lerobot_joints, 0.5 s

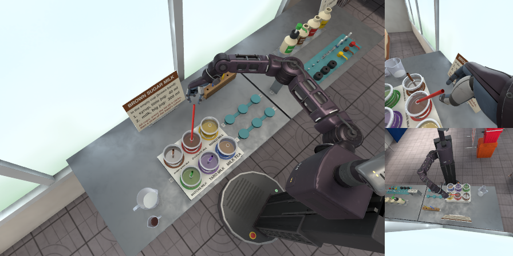R joints 92 33 -90 68 114 -53 16, 614 -51 336, -27 46 -84, 91 40 -8, 14, tips 12 20 105, 13 58 105, 5 36 62, -8 33 55, -18 33 50. Torso joints 742. Base. Camera 362 353 1186, 20 -32 -93, -82 -57 2
{"j1.pos": 91.7, "j2.pos": 32.8, "j3.pos": -90.1, "j4.pos": 67.6, "j5.pos": 113.9, "j6.pos": -52.9, "j7.pos": 15.9, "grip.pos": 18, "thumb_x.pos": 12.2, "thumb_y.pos": 20.4, "thumb_z.pos": 104.8, "index_x.pos": 12.7, "index_y.pos": 58.2, "index_z.pos": 105.4, "middle_x.pos": 4.8, "middle_y.pos": 36.2, "middle_z.pos": 61.9, "ring_x.pos": -8.4, "ring_y.pos": 33.4, "ring_z.pos": 55.1, "little_x.pos": -17.9, "little_y.pos": 32.9, "little_z.pos": 49.9, "t1.pos": 741.9, "forward.pos": 0.0, "left.pos": 0.0, "turn_left.pos": 0.0}

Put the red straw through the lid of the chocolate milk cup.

{"j1.pos": 88.6, "j2.pos": 33.2, "j3.pos": -90.7, "j4.pos": 71.2, "j5.pos": 111.5, "j6.pos": -48.3, "j7.pos": 18.0, "grip.pos": 17, "thumb_x.pos": 12.2, "thumb_y.pos": 20.7, "thumb_z.pos": 104.9, "index_x.pos": 12.1, "index_y.pos": 57.9, "index_z.pos": 105.8, "middle_x.pos": 4.7, "middle_y.pos": 36.1, "middle_z.pos": 61.9, "ring_x.pos": -8.5, "ring_y.pos": 33.4, "ring_z.pos": 54.4, "little_x.pos": -17.7, "little_y.pos": 33.0, "little_z.pos": 49.9, "t1.pos": 742.0, "forward.pos": -0.1, "left.pos": 0.0, "turn_left.pos": 0.0}
